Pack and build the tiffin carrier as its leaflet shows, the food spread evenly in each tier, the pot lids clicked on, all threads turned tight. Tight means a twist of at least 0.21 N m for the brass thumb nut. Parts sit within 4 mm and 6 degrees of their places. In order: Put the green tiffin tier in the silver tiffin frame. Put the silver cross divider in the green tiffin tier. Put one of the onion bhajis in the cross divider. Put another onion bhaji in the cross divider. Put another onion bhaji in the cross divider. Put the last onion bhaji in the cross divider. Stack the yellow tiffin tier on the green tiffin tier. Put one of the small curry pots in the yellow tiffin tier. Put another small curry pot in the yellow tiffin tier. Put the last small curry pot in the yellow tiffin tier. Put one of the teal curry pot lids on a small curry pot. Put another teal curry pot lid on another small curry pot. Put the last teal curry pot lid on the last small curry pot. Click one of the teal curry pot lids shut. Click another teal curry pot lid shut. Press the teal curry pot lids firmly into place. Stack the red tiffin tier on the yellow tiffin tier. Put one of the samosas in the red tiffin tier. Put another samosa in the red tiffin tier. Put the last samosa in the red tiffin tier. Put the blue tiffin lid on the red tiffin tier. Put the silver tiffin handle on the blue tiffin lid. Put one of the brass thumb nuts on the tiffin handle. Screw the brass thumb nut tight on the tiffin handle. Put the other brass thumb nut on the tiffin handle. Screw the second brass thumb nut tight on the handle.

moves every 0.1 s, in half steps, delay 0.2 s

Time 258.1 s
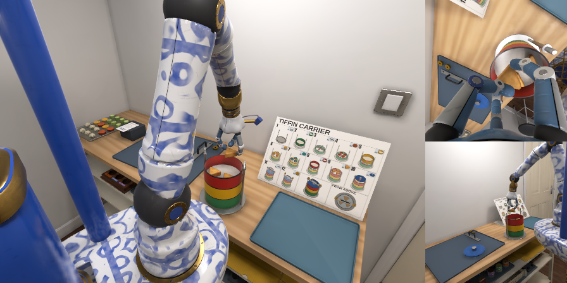C530 R518613426513597520445524420047t500523615i531518648m470518648e493503351

R500510500500500500500
hold
hold
R507512509500494500500
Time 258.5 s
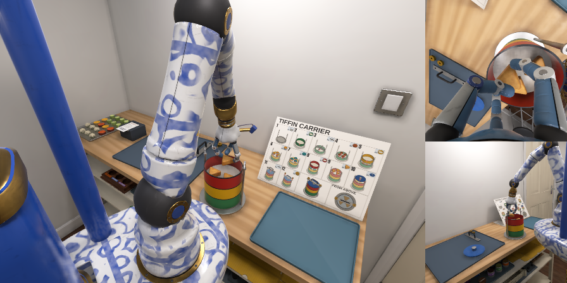C530 R517619426513597521447524419046t500523615i531518648m470518648e495504354

R513526515500490500500
R510538514500492500500
R504540505
R500536500
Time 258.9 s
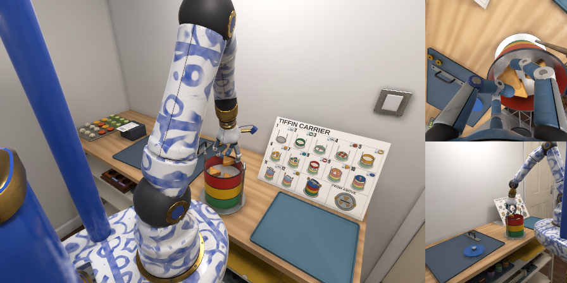C530 R518622428512597521450524417047t500523615i531518648m470518648e498506357

R499528498
R501516498
R500504500
hold
